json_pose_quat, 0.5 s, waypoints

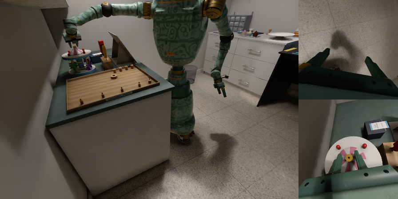R 499 -678 1028, -24 -66 -71, -94 34 0, 38. L -123 392 543, 8 46 -89, 84 45 31, 110. Base. Camera 1104 468 1233, -67 -49 -55, -56 83 -6
{"right": {"position": [0.499, -0.678, 1.028], "rotation": [0.312, 0.531, -0.757, 0.218], "gripper": 0.038}, "left": {"position": [-0.123, 0.392, 0.543], "rotation": [0.079, -0.475, -0.847, -0.226], "gripper": 0.110}, "base": [0.000, 0.000, 0.000]}

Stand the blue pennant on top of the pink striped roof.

{"right": {"position": [0.493, -0.633, 1.078], "rotation": [0.313, 0.530, -0.757, 0.220]}, "left": {"rotation": [0.078, -0.476, -0.846, -0.225]}}
